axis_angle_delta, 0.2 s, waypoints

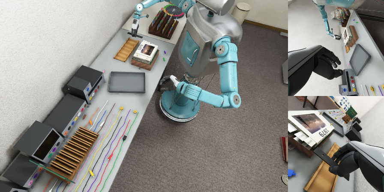R 426 -444 129, 0 0 -100, 66 76 0, 18, tips 15 30 124, 24 62 125, 6 62 125. L 468 293 301, 60 -33 -73, 25 94 -21, 15, tips 15 -32 125, 24 -62 125, 6 -62 126. Base. Camera 806 831 1110, -21 -51 -83, -95 31 5

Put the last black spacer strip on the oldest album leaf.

right position: 0.4 4.8 1.5; rotation: 1.00 -0.05 0.05 0.3; gripper: 0.3; thumb: 0.1 1.0 -0.2; index: -0.1 -0.6 -0.2; middle: 0.0 -0.4 -0.2
left thumb: 0.0 0.0 0.1; index: 0.0 0.0 0.0; middle: 0.0 0.0 0.0
base: 0.0 0.0 0.0
